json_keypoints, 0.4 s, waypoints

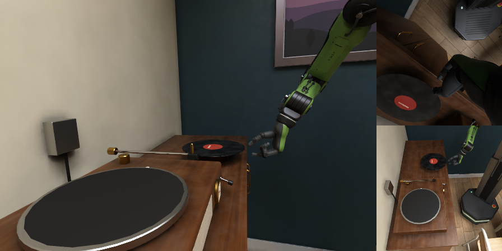R 289 -398 953, 73 -59 -35, -27 23 -93, 13, tips 15 27 124, 15 67 126, 6 44 74, -10 40 66. Camera 846 125 1172, -47 -87 -16, -87 48 -5
{"arm": {"points": [201.5, -327.1, 996.1, 293.0, -401.7, 968.8, 284.2, -394.0, 938.1], "thumb": [14.7, 27.2, 124.5], "index": [15.4, 66.5, 125.5], "middle": [6.2, 43.6, 74.4], "ring": [-9.9, 40.2, 66.2]}}

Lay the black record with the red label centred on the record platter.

{"arm": {"points": [228.7, -356.8, 988.5, 317.0, -436.9, 967.3, 309.6, -430.0, 936.1], "thumb": [14.7, 27.2, 124.7], "index": [14.6, 66.8, 125.6], "middle": [6.0, 43.9, 74.6], "ring": [-10.1, 40.2, 65.6]}}
